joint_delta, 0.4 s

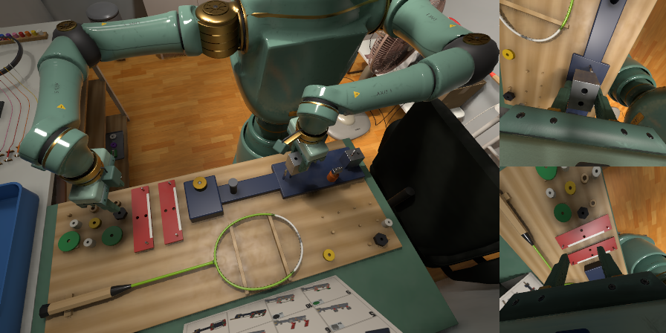R joints 101 98 -87 101 -127 115 67, 363 -565 193, 0 1 -100, -98 19 0, 53. L joints 112 -6 -101 95 128 -93 40, 378 -100 173, 0 1 -100, -100 -7 0, 40. Torso joints 264. Base. Camera 658 -339 733, -46 16 -87, 28 96 3

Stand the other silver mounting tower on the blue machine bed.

R500500500501500500500500 L495492505526488503488461 B500500500
